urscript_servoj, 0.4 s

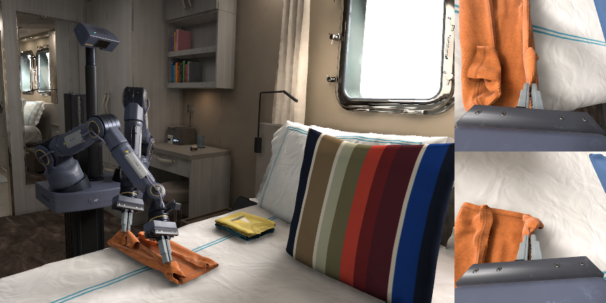R joints -21 75 -16 65 -70 25 59, 717 -85 44, 62 -17 -76, 16 -93 34, 3. L joints -46 61 -17 113 1 -16 33, 446 -83 58, 45 -34 -82, -11 -94 33, 4. Torso joints 424. Base. Camera 1556 -658 548, -71 69 -15, 70 72 3
servoj([-0.3610, 1.3104, -0.2716, 1.1385, -1.2224, 0.4337, 1.0282]) # right
rq_move(247) # right
servoj([-0.8074, 1.0653, -0.3033, 1.9799, 0.0197, -0.2779, 0.5788]) # left
rq_move(246) # left
set_torso([0.424])
set_base([0.000, 0.000, 0.0000])

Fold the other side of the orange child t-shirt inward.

servoj([-0.4545, 1.4334, -0.3648, 1.0668, -1.2645, 0.5544, 1.1084]) # right
rq_move(254) # right
servoj([-0.5091, 1.1108, -0.1328, 2.0311, -0.1669, -0.5240, 0.5994]) # left
rq_move(254) # left
set_base([0.000, 0.000, 0.0002])
